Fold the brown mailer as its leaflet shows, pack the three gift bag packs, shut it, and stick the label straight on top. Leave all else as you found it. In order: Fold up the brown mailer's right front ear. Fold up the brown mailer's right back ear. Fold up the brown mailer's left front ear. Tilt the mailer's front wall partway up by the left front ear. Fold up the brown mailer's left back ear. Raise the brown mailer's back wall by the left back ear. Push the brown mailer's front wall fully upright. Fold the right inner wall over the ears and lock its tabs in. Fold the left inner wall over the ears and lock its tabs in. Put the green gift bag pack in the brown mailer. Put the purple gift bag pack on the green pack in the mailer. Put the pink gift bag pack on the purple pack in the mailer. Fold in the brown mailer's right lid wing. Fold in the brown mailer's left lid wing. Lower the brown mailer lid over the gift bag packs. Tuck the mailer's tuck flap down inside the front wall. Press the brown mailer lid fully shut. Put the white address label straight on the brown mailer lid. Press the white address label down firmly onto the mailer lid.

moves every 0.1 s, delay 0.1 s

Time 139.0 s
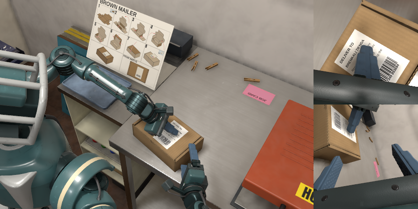C550 R526723386496518598519404518095e492682274 L518744420563578501460533414000e420685457

L500500500
L498492499
L488490488
L477494477e495485501
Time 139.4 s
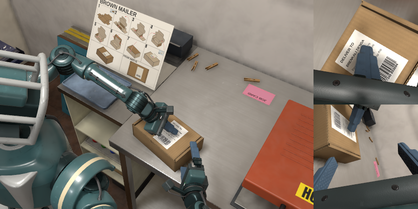C550 R527724386496518598519404518110e492682274 L517742420562579501460533414000e420684457

L481502481
L492509493
L499512500
L500511500
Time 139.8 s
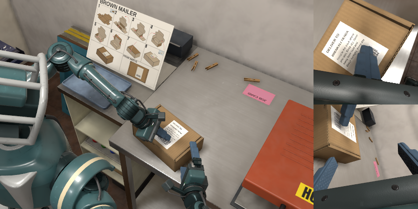C550 R527724386496518598519404518110e492682274 L511743413562579502460533414000e418681457

L500508500
hold
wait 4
R502501500
hold
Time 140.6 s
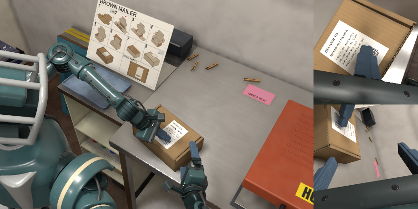C550 R526723386496518598519404518110e492682274 L511744413563578501460533414000e419682457

hold
hold
L500488500
L498470500500500502540
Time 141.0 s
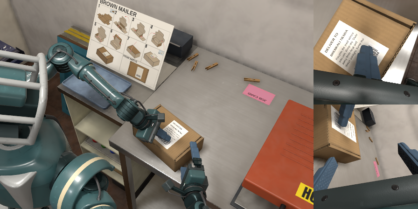C550 R527724386496518598519404518110e493682274 L511744413562578501460533414000e419682457

L490461505500500500540
L478466509500500500540e477477513
L470472514500500500540
L466478516500500500540
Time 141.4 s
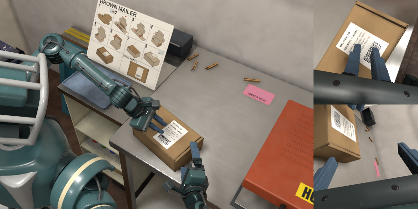C550 R527724386496518598519404518110e492682274 L504729416562578502460533415023e413674460

L465480516500500500540
L464480517500500501540
L464480517499500501540e462488516
L467482515499500500540
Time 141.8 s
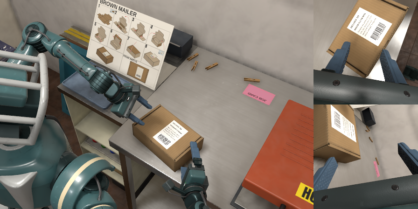C550 R527724386496518598519404518110e492682274 L489720424562579502460533414059e398669468

L479489509500500500540
L493497503500500501537
hold
L501501500500500500500
